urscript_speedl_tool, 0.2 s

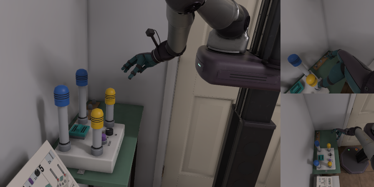R -31 292 939, -66 73 -19, -28 0 96, 90, tips 15 -6 124, 24 99 126, 6 99 125, -10 40 66, -22 39 60. Base. Camera 584, 3 38 93, 100 -8 0

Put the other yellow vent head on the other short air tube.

halt
